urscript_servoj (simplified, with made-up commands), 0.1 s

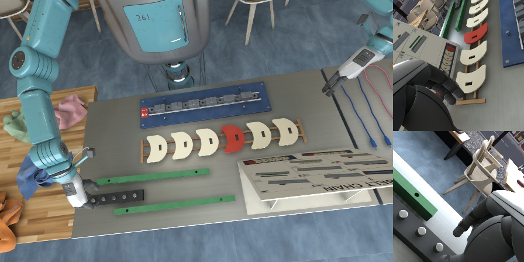R joints 73 31 -74 50 60 -46 21, 677 -294 79, 0 0 -100, 100 5 0, 19, tips 15 23 124, 16 71 125, 6 44 74. L joints 52 78 -49 58 121 -78 -83, 416 572 155, 0 0 -100, -58 81 0, 56, tips 15 -11 124, 21 -82 126, 4 -83 125. Torso joints 369. Base. Camera 755 119 736, -38 -5 -93, 11 99 -10
right: servoj([1.2696, 0.5407, -1.2896, 0.8804, 1.0448, -0.8095, 0.3702])
right: rq_move(205)
right: set_thumb([0.015, 0.023, 0.124])
right: set_index([0.016, 0.071, 0.125])
right: set_middle([0.006, 0.044, 0.074])
left: servoj([0.9089, 1.3667, -0.8543, 1.0163, 2.1035, -1.3646, -1.4424])
left: rq_move(106)
left: set_thumb([0.015, -0.011, 0.124])
left: set_index([0.021, -0.082, 0.126])
left: set_middle([0.004, -0.083, 0.125])
set_torso([0.369])
set_base([0.000, 0.000, 0.0000])

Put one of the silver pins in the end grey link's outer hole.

right: servoj([1.2688, 0.5062, -1.2895, 0.8209, 1.0356, -0.7960, 0.3783])
right: rq_move(204)
right: set_thumb([0.015, 0.024, 0.124])
right: set_index([0.016, 0.070, 0.125])
left: servoj([0.9094, 1.3638, -0.8548, 1.0120, 2.1024, -1.3660, -1.4442])
left: rq_move(105)
